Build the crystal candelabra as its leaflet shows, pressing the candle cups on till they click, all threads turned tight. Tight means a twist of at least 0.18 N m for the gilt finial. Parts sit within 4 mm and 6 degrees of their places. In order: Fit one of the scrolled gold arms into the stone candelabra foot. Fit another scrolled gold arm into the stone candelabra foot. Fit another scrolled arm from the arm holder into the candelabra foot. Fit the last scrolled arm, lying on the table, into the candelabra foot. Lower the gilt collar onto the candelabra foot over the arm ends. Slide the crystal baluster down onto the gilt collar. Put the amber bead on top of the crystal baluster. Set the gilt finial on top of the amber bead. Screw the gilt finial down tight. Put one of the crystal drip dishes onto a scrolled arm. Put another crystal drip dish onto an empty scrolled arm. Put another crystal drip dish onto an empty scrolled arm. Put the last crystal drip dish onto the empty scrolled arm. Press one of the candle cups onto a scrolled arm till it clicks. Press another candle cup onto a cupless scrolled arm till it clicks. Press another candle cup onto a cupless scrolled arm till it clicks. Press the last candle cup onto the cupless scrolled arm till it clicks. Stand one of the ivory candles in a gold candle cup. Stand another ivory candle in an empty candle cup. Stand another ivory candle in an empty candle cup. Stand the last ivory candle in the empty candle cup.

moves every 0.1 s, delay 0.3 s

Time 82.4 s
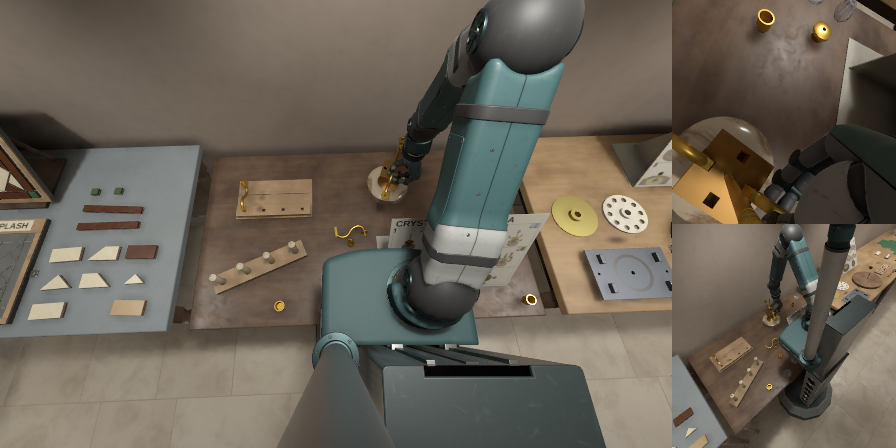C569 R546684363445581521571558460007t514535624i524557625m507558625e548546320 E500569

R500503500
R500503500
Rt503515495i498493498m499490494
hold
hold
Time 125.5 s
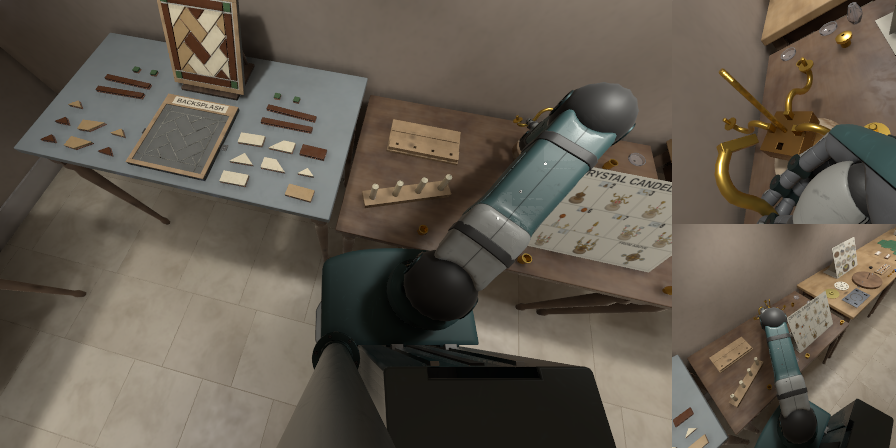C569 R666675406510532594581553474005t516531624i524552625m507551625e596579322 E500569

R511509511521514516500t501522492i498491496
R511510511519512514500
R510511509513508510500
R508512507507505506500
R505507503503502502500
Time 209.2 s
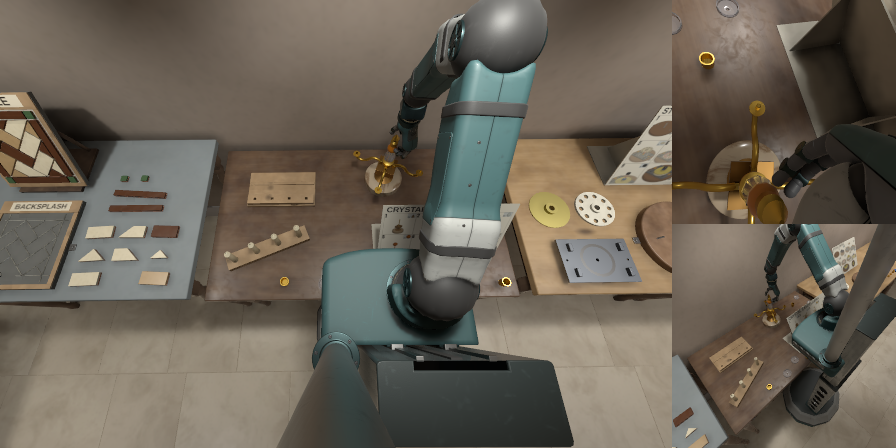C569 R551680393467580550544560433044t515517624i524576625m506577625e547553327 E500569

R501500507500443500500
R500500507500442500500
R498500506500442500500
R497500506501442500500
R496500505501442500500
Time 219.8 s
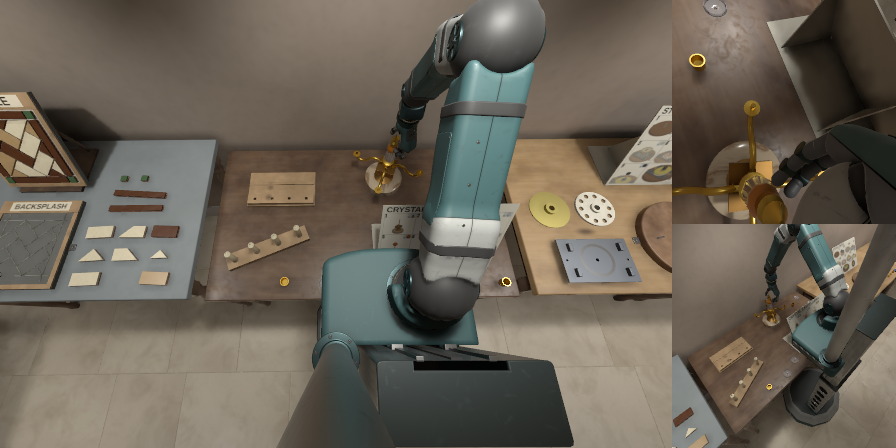C569 R551680393471580552539560430044t515517625i524576625m506576625e546553327 E500569

R502500506501444500500
R501500506500442500500
R500500506500442500500
R498500507500442500500
R497500506500443500500
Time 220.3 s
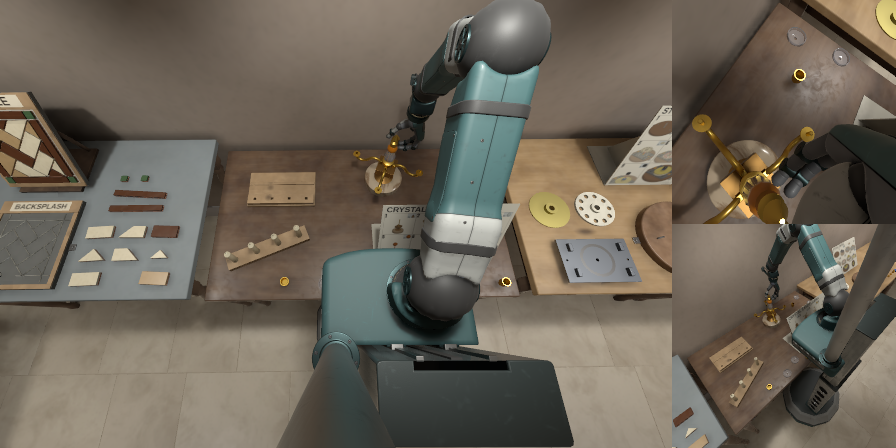C569 R551680394440580507579560490044t515517625i524576625m506576625e550556329 E500569

R495500505500443500500
R495500504500442500500
R494500503501442500500
R494500501500442500500
R493500499500442500500
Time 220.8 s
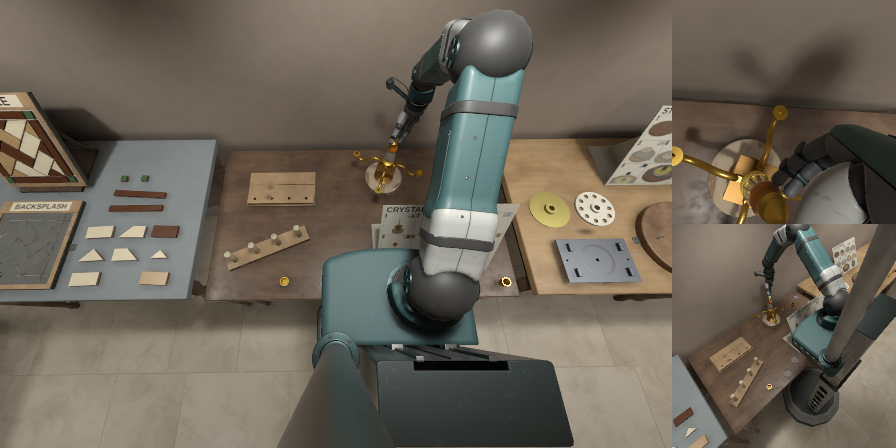C569 R550680395460580455553561559044t515517625i524576625m506576625e551562333 E500569

R494500498500443500500
R494500497500442500500
R495500496500442500500
R496500495500443500500
R497500494500442500500
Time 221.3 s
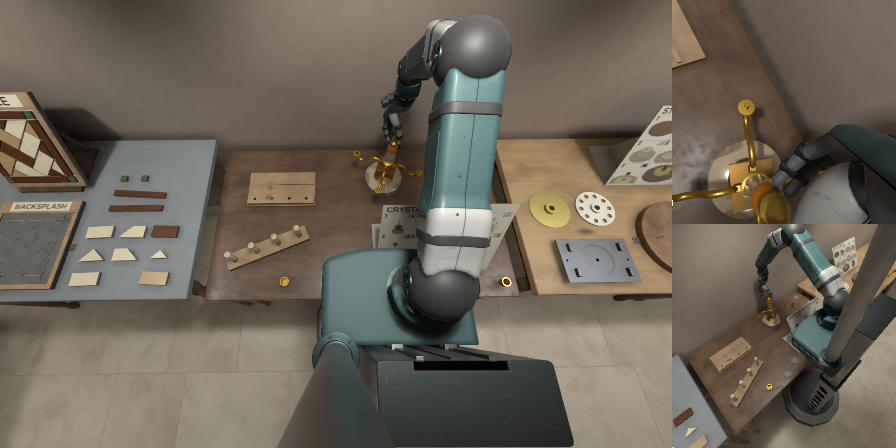C569 R550680395526580446465560572044t515517625i524576625m506576625e546565336 E500569

R498499494500442500500
R499500494500442500500
R501500493500442500500
R503500494499444500500
R504499495499446500500
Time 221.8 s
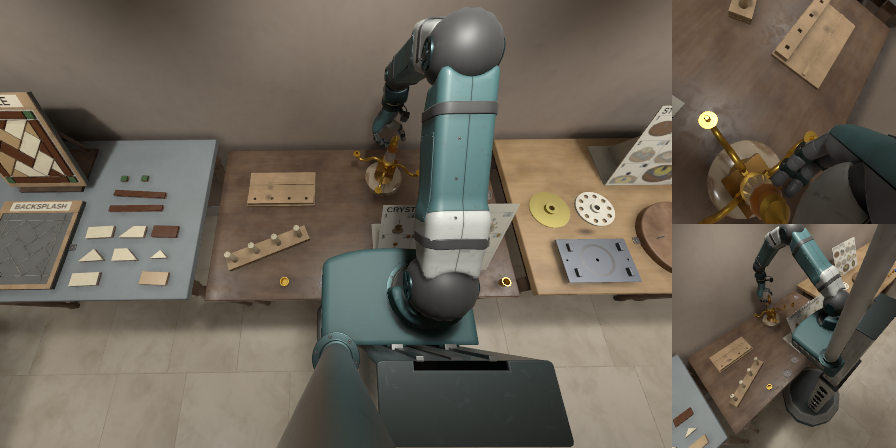C569 R549680394559580491421560513044t515517625i524576625m506576625e542561334 E500569

R504500496500451500500
R503500497500457500500
R503500497500465500500
R503500498500471500500
R503500500500478500500
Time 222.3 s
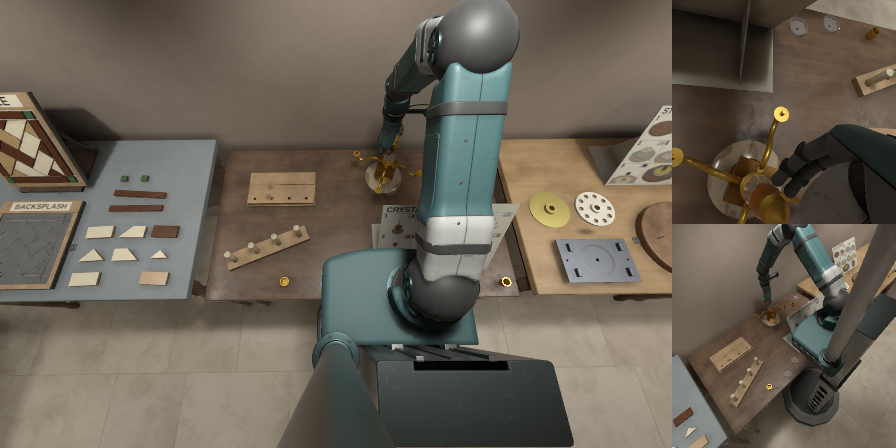C569 R549680393536580548452560436044t515517625i524576625m506576625e541556329 E500569

R502500500500485500500
R501500500500493500500
R500500500500498500500
hold
hold
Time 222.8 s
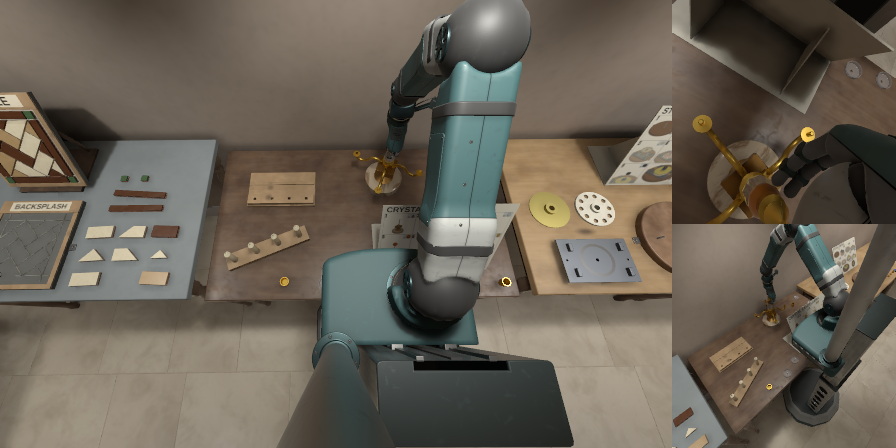C569 R550680393513580559483560422044t515517625i524576625m506576625e543554328 E500569

Rt500506500i500495500m500495500
hold
Ri500495500m500495500
Rt500505500i500495500m500495500
Rt500505500i500495500m500495500
Rt500505500i500495500m500495500
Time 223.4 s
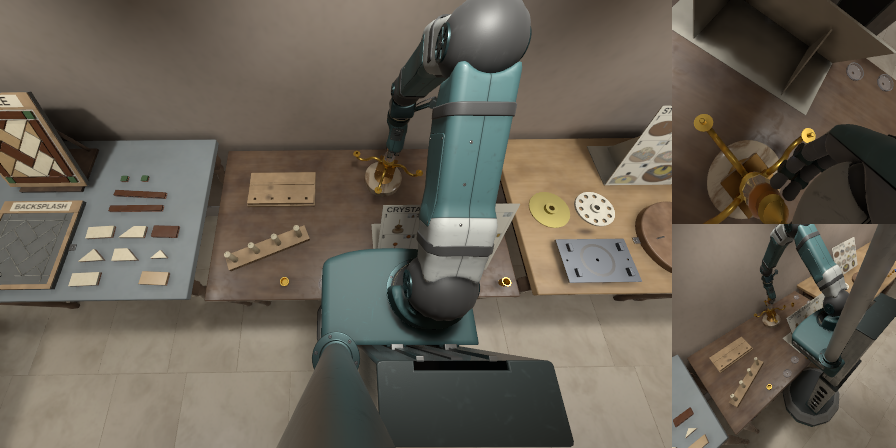C569 R550680393513580559483560422035t516522625i524572625m506572625e543554328 E500569

Rt499500500i500495500m501500500
R500500500i500494500
Rt500508498i499497499m500496498
Rt501521494i499493497m499490497
Rt502522494i498493497m499490497
Rt502524493i499491497m499488496
R500500500t502524492i498491497
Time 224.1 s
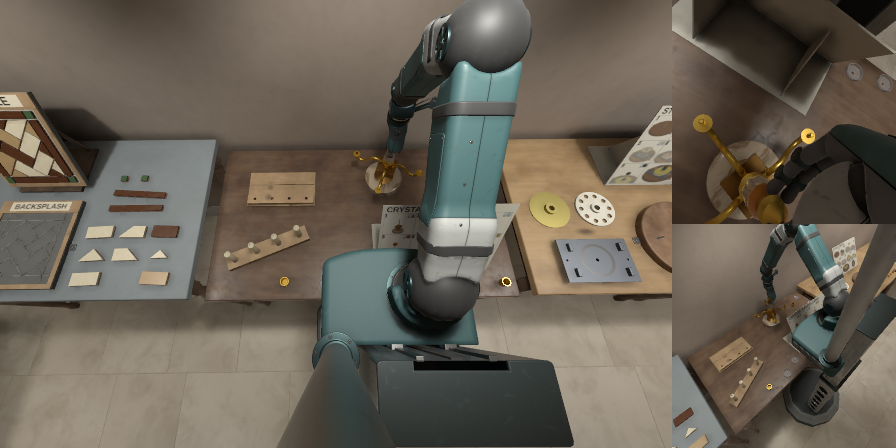C569 R550680393513580559483560422027t515525625i524565626m507569625e543554328 E500569

hold
hold
Ri499490497
hold
hold
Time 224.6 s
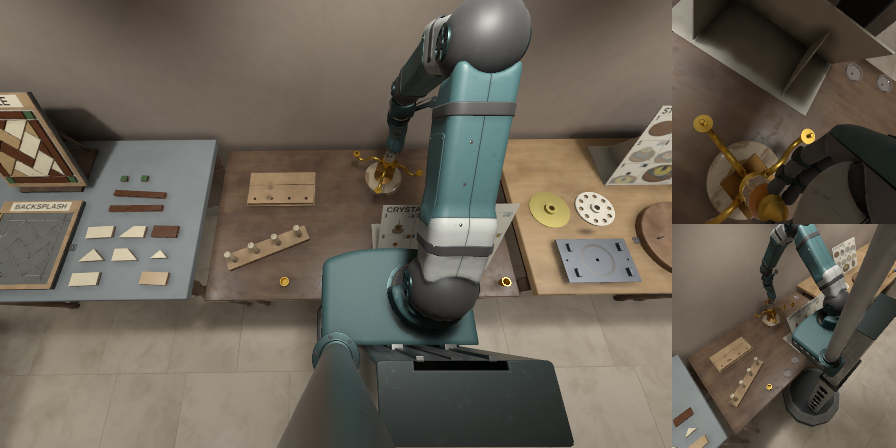C569 R550680393513580558483560422024t515527624i524565625m505568625e543554328 E500569

R500500500501504500500t502525491m500487495
R499501500501510500500t502528490i498488497m500485495
R498501500500517500500t503531488i497487496m500484494
R497501501500524500500t503533487i497486495m500483493
R497501502501531500500
R496501503501538500500
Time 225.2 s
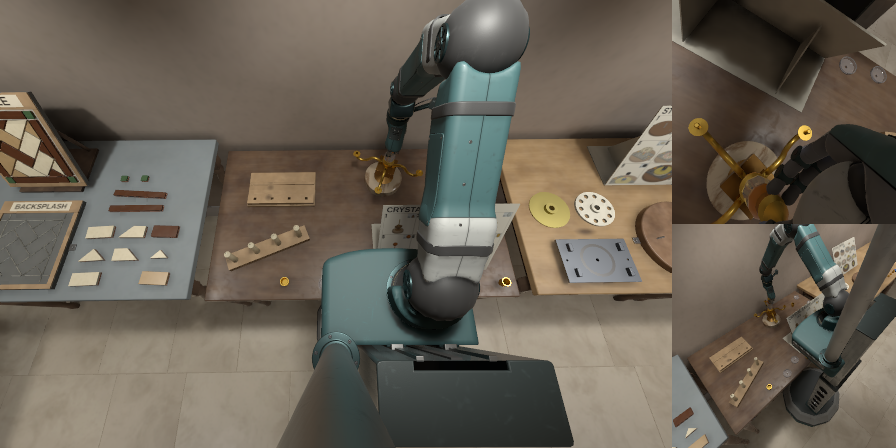C569 R550680393517580557478560423024t515527624i524564625m505568625e543554328 E500569

R496501504501546500500
R497501505501552500500
R498501507501556500500
R499501507501557500500
R501501507501558500500
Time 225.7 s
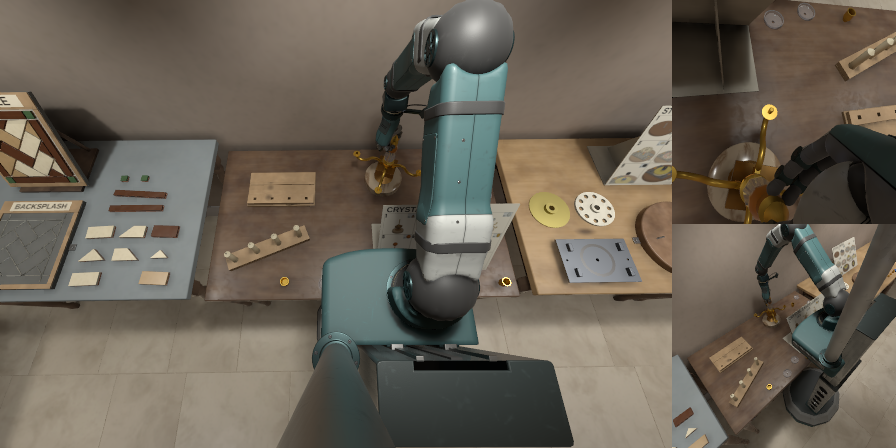C569 R549680393547580536438560449024t514527625i524563625m505568625e541557331 E500569

R503501507501558500500
R505501506501558500500
R506501505501558500500
R507501504500559500500
R508501503500559500500
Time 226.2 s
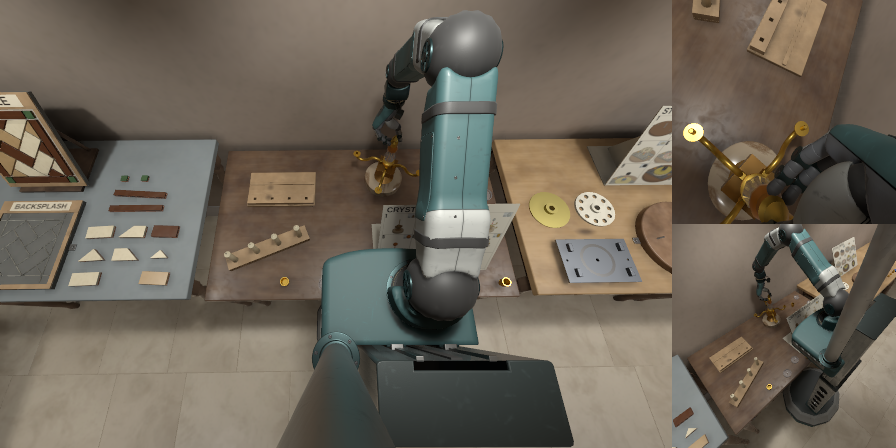C569 R549680395554580472429560536024t514527625i524564625m505568625e542563335 E500569

R509501501500559500500
R509501499499559500500
R509501497499559500500
R508501496499558500500
R507501494499559500500
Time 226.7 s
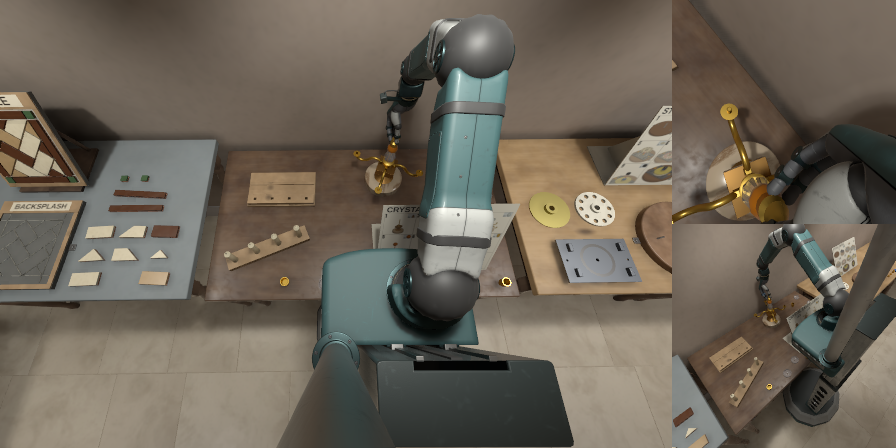C569 R550680395501580441498559580024t514527624i524564625m505568625e547564335 E500569

R506501493499558501500
R504501492498558501500
R503501491498558501500
R501501491498559501500
R499501491499559501500
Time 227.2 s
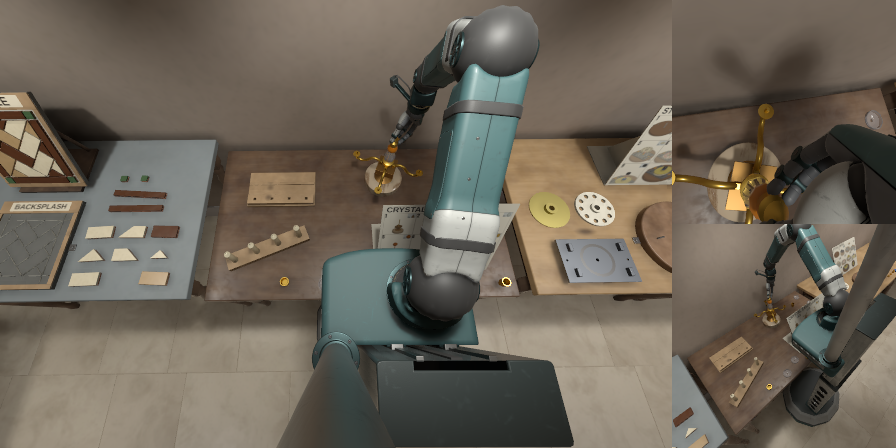C569 R551680395448580471569559541024t515527624i524564625m505568625e551560332 E500569

R498501492499557500500
R496501493499556501500
R495501494499552500500
R495501495499546500500
R495501497499539500500
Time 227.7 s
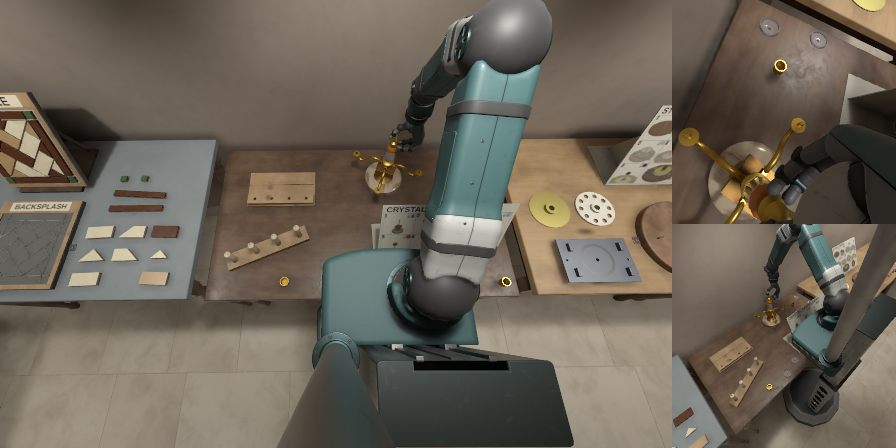C569 R551680394446580526572560467024t515527625i524564625m505568625e550555328 E500569

R495501498500533500500
R496501498500526500500
R497501499501519500500
R498501499501511500500
hold
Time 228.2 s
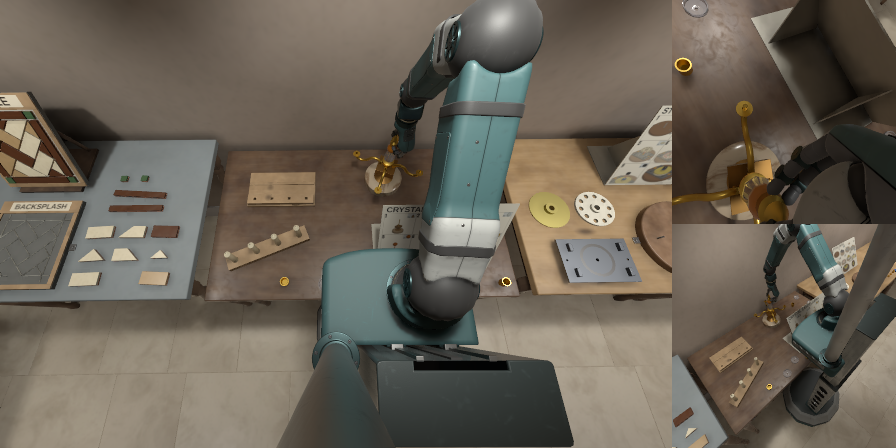C569 R550680393483580557522560423024t515527625i524564625m505568625e546553327 E500569

R499501500501501500500
hold
hold
Rt502517495i499493498m500491497
R499500500t500501500i500500501m500499500
Rt500498500i500502500m500502500
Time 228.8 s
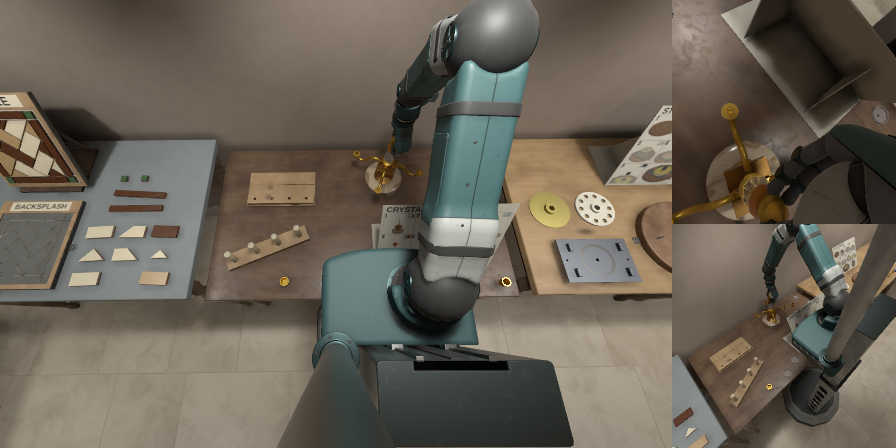C569 R550680393491580559511560420024t515527625i524564625m505568625e545554327 E500569

Rt500496500i500505500m500505500
Rt500489499i500511499m500512500
Rt500489499i500513500m500507500
Rt500494500i500508500m501503500
Rt500499500
Rt500502500
hold
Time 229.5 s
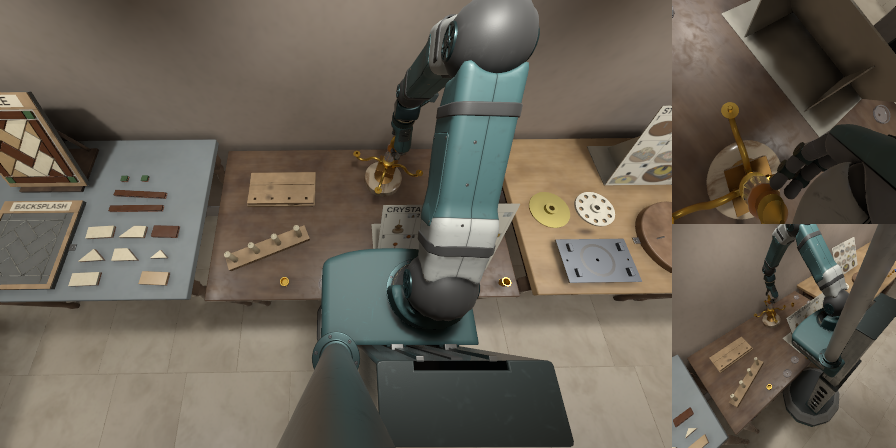C569 R550680393491580560511560421043t515517624i524574625m505577625e545553327 E500569

R501500500500497500500
R501500500500490500500
R502500500500483500500
R503500501500476500500
R504500502500469500500
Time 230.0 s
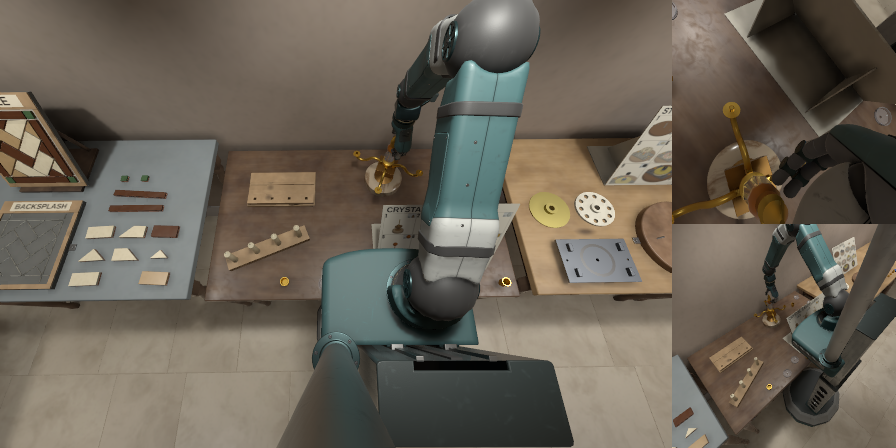C569 R550680393489580559514560422044t515517624i524577625m506576625e545553327 E500569

R504500502500462500500
R504500503500455500500
R504500505500449500500
R503500506500445500500
R502501506500443500500
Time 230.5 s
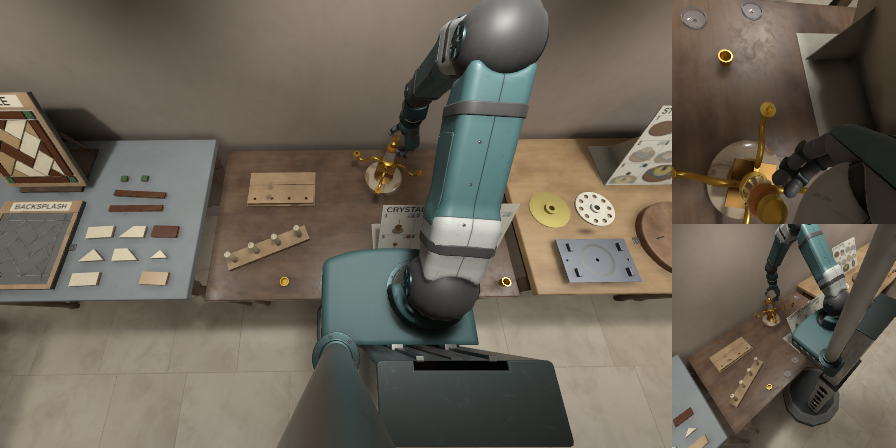C569 R551680393459580544554560441044t515517624i524577625m506576625e548554327 E500569

R500500506500442500500
R499500506500442500500
R497500506500442500500
R496500505500442500500
R495500505501443500500
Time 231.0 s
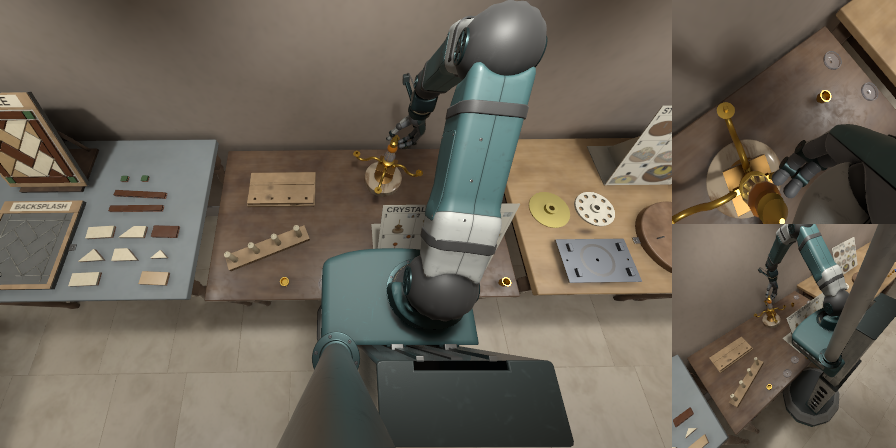C569 R551680394440580494579560507044t515517624i524577625m506576625e551558330 E500569

R495500504501443500500
R494500502500443500500
R493500500500442500500
R493500499500442500500
R494500498500442500500
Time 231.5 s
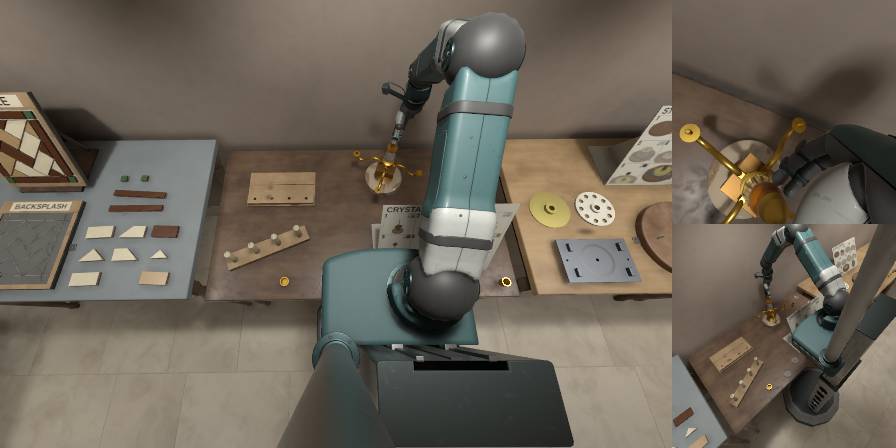C569 R550680395482580443524560576044t515517624i524577625m506576625e550563335 E500569

R495500497500442500500
R496500495500442500500
R496500494500442500500
R497499494500443500500
R499499494500443500500
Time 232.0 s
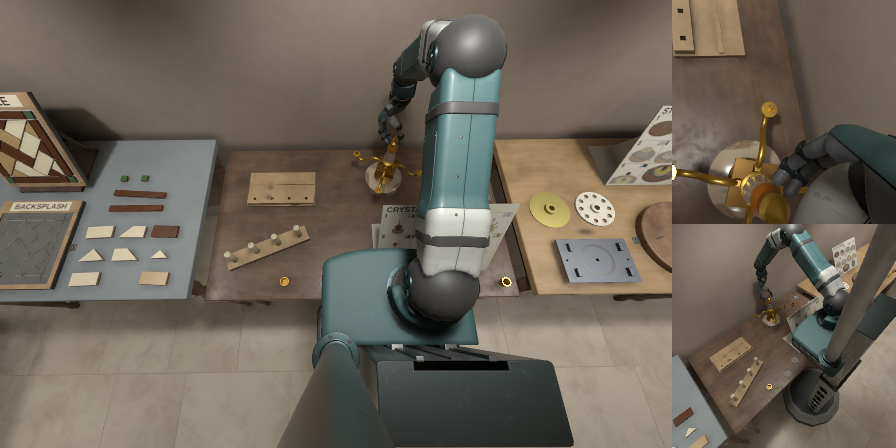C569 R549681395542580457444560557044t515517624i524577625m506576625e545564336 E500569

R501500493499442500500
R502500494499443500500
R503500494500445500500
R503500495500448500500
R504500496500453500500
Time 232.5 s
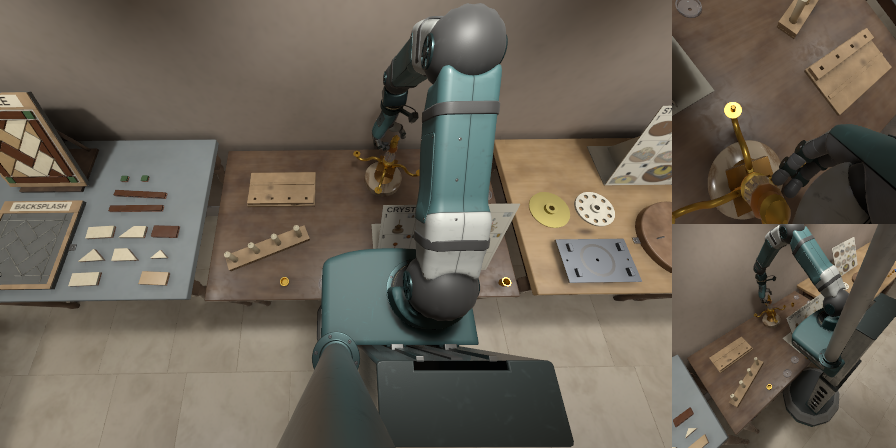C569 R549680394558580516423560479044t515517624i524577625m506576625e541560332 E500569

R504500498500461500500
R503500499500468500500
R502499499500475500500
R502499499500482500500
R502500500500489500500
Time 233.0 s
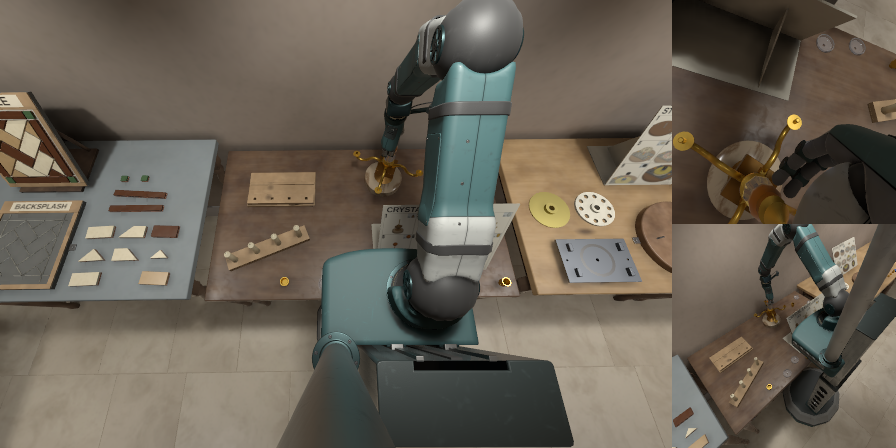C569 R550681393526580554465560428044t515517624i524577625m506576625e542555329 E500569

hold
hold
hold
Rt500505500i500496500m500495500
hold
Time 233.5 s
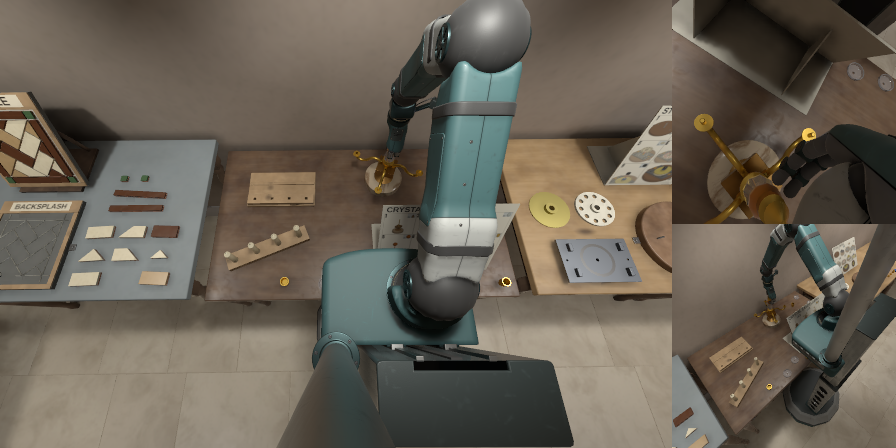C569 R550680393513580559483560422044t515517624i524577625m506576625e543554328 E500569

Ri500496500m500495500
Rt500504500i500496500m500495500
Ri500496500m500495500
Rt500503500m500495500
Rt500504500i500497500m500500499
Ri500497500m500501499
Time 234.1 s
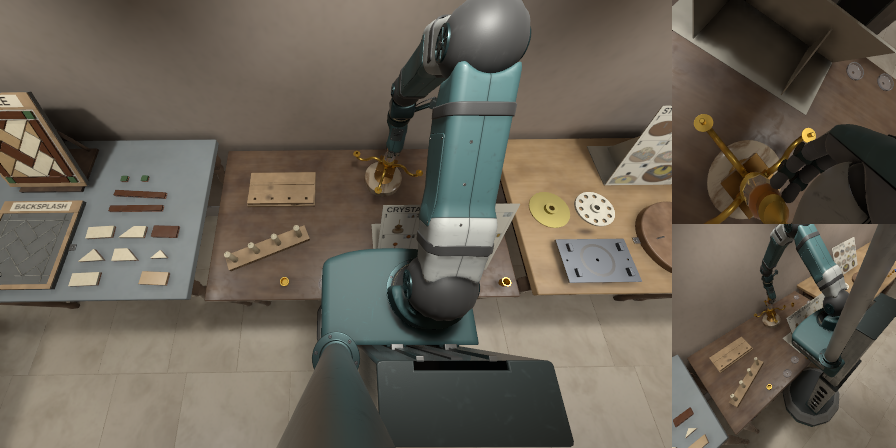C569 R550680393513580559483560422033t515522624i524571625m506570625e543554328 E500569

R500500500t500499500i500497500
Ri500497500
Ri500496500
hold
Ri500499500
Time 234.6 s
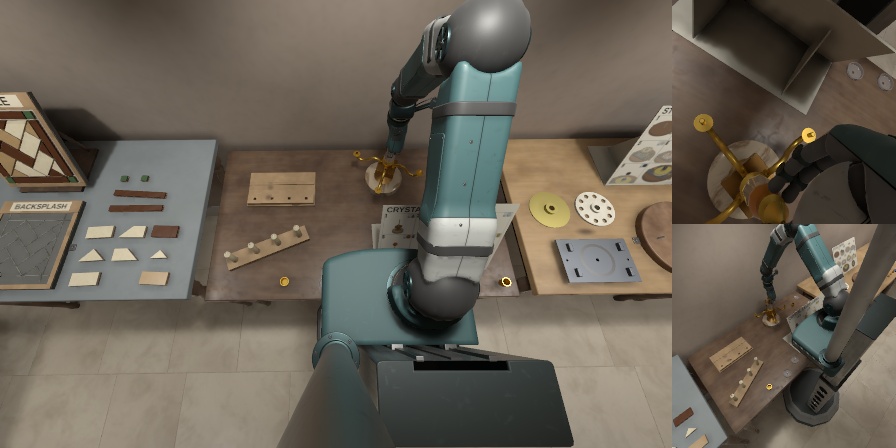C569 R550680393513580559483560422028t515525624i524567625m506570625e543554328 E500569

Rt501507499i499498500m500498500
hold
Rt500508499m500497500
Rt500508499i499496499m500497500
Rt500509498i499495498m500496499
Rt501510498i499494499m500495499
Rt501512497i499494498m500494498
R500500501500501500500t501513497
R499500501500506500500t501514497i499493498m500493498
R498501501500513500500
R498501501500521500500t501516496m499492497
R497501502500528500500t501517496i499493498
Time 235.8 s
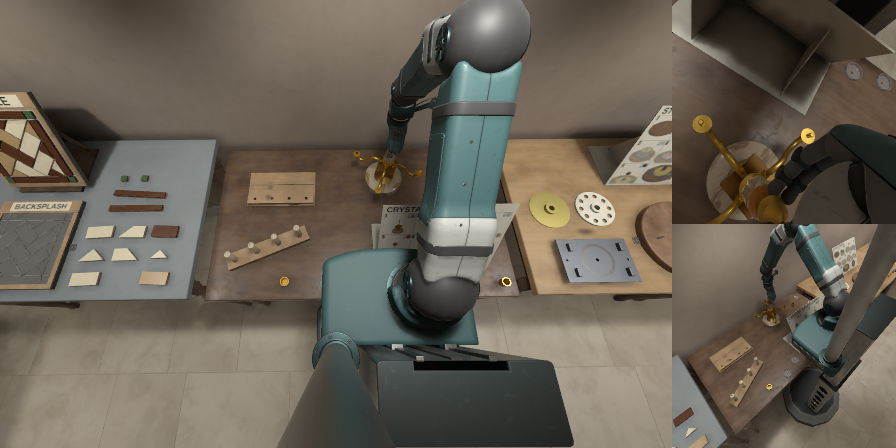C569 R550680393514580558482560422025t515526624i523564625m506568625e543554328 E500569

R496501503501535500500t502518495i499493498m499491497
R496501504501541500500t502519495i499492498m500491497
R496501505501548500500t503520494m500490496
R497501507500554500500t503521494i499491497
R499501507500557500500
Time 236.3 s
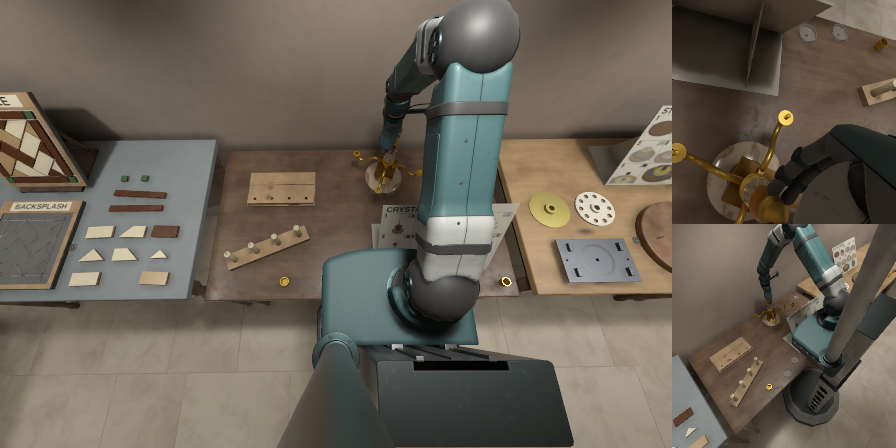C569 R549680393540580545447560440025t514526624i524563625m506568625e541556330 E500569

R500501507501558500500t503523493i498490497m499488496
R502501507501558500500
R504501507501558500500t504525492
R506501506501558500500i499489496m500487495
R507501505500558500500t505526491i499488496m500486495
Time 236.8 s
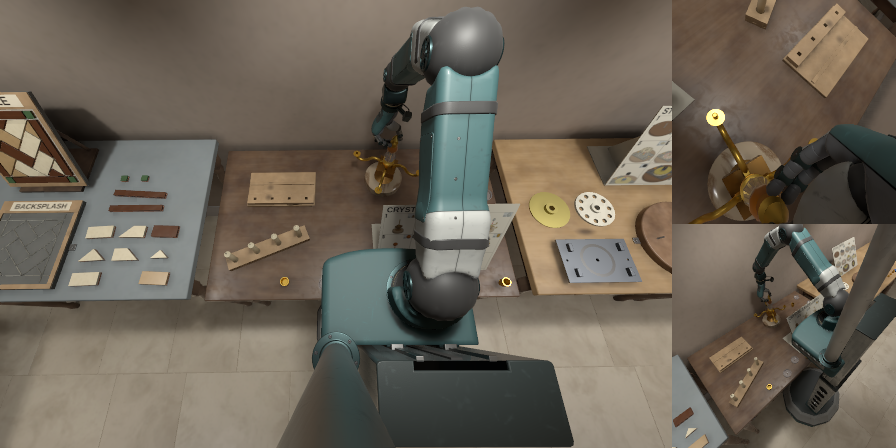C569 R549680394560580496420560504024t514526624i524563625m506568625e541561333 E500569

R508501503500558500500
R508501501500558500500t505528490i498487496m499485494
R509501499500558500500
R509501498499558500500t504530489m499484493
R508501496499559500500i497486495m500483493
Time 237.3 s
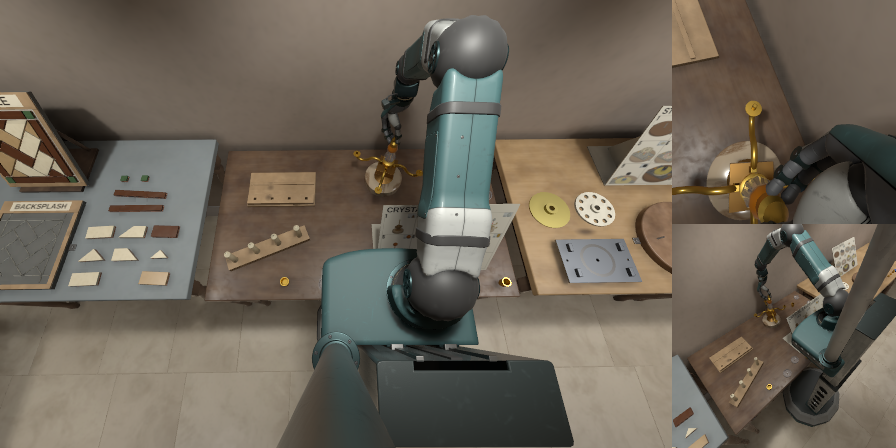C569 R549680395520580444473560575024t514527624i525563625m506569625e546565336 E500569

R507501495499558500500t504531488i497485495
R506501493499558500500
R505501492499558500500
R503501492499558500500
R501501491499558501500
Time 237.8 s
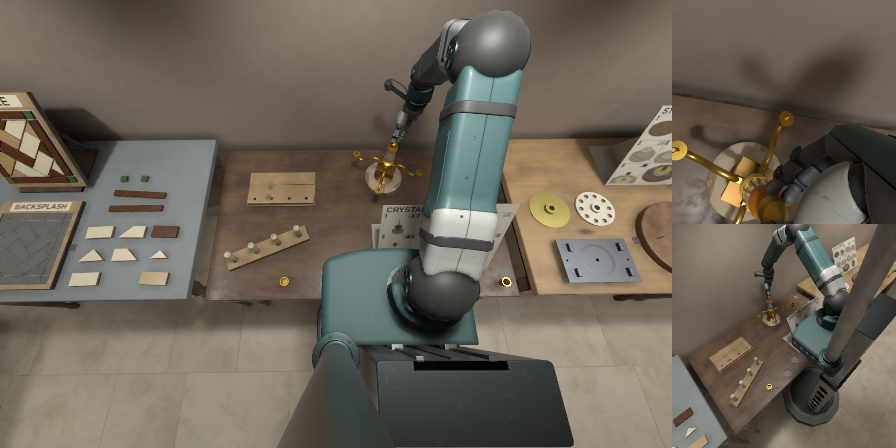C569 R551680395460580456553560560023t515527624i525563625m506568625e550562334 E500569

R500501491499558501500
R498501492498558501500
R496501493498556501500
R495501494499554500500
R495501495500549500500
